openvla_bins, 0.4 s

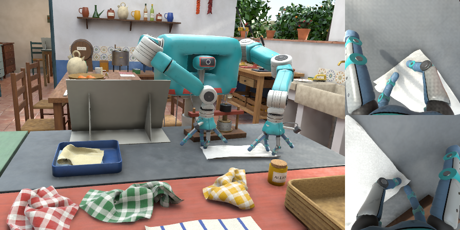R 131 126 1227, -4 96 26, -24 -27 93, 12, tips 0 -12 123, 96 0 108, 0 13 124, -96 0 108. L 400 145 1200, -3 96 26, 24 26 -93, 27, tips 0 20 123, 96 0 108, 0 -20 123, -96 0 108. Base. Camera 452, 4 -96 -26

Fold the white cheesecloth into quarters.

128 128 128 128 128 128 0 128 132 128 128 128 128 128 125 128 128 128 128 128 128 128 128 128 128 56 128 128 128 128 128 128 128 128 128 128 128 128 128 128 128
